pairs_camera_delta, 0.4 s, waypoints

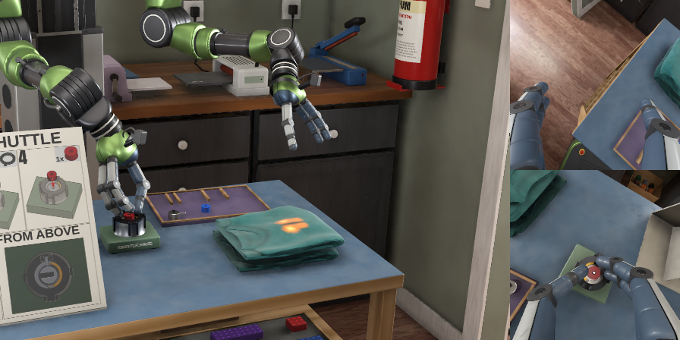R -236 69 1524, 25 95 -20, -59 -1 -81, 16, tips 0 -18 144, 12 10 146, -12 21 147. L 119 -69 1822, 38 92 -6, -52 16 -84, 126, tips 0 75 145, 12 -74 147, -12 -74 147. Base. Camera 1497, 3 -95 -32

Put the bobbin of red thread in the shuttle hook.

R: position x=+1 y=-12 z=-3 rotation rx=+0.0 ry=-0.1 rz=+0.0 grip=+6 thumb thumb_x=+0 thumb_y=-3 thumb_z=+2 index index_x=+0 index_y=+7 index_z=+1 middle middle_x=+0 middle_y=-1 middle_z=+0 | L: position x=+0 y=+0 z=+0 rotation rx=+0.0 ry=+0.0 rz=+0.1 | base forward=+0 left=+0 turn_left=+0.0
